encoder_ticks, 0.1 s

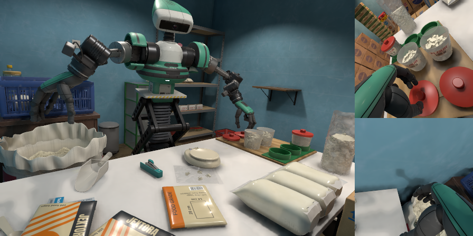R joints 82 52 -69 52 41 -101 119, 554 -589 932, 15 -9 -98, -53 -85 -1, 85, tips 15 -3 124, 21 97 126, 4 97 126, -13 98 122, -27 94 107. L joints 28 65 -45 125 24 -77 76, 447 266 814, -1 0 -100, -93 -36 1, 36, tips 16 -24 123, 23 -75 125, 6 -75 124, -10 -40 65, -21 -39 58. Torso joints 246. Base. Camera 1207 -572 1083, -85 49 -22, 48 87 7
2978,2645,1262,2645,2511,894,3408,85,15,-3,124,21,97,126,4,97,126,-13,98,122,-27,94,107,2371,2786,1541,3475,2317,1169,2917,36,16,-24,123,23,-75,125,6,-75,124,-10,-40,65,-21,-39,58,246,0,0,2048

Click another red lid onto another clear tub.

2978,2645,1262,2646,2511,894,3408,85,15,-3,125,21,97,125,4,97,126,-13,98,122,-27,97,106,2364,2785,1539,3467,2308,1183,2921,30,15,-24,123,23,-73,125,6,-73,125,-10,-40,66,-21,-39,58,246,0,0,2048
